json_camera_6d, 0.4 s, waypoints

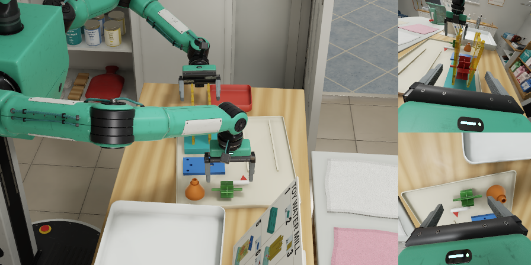R 87 127 1893, 2 79 61, -100 2 0, 110. L 3 -118 2161, 3 79 -61, -100 2 -1, 106. Base. Camera 2187, -1 -79 -61
{"right": {"position": [0.087, 0.127, 1.893], "rotation": [0.008, 0.609, -0.793, -1.000, 0.020, 0.005], "gripper": 0.110}, "left": {"position": [0.003, -0.118, 2.161], "rotation": [-0.004, -0.606, -0.795, -1.000, 0.023, -0.012], "gripper": 0.106}, "base": [0.000, 0.000, 0.000]}

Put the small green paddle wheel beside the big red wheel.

{"right": {"position": [0.080, 0.125, 1.898], "rotation": [0.005, 0.610, -0.792, -1.000, 0.016, 0.006], "gripper": 0.110}, "left": {"position": [0.004, -0.117, 2.161], "rotation": [-0.004, -0.606, -0.796, -1.000, 0.022, -0.012], "gripper": 0.106}, "base": [0.000, 0.000, 0.000]}
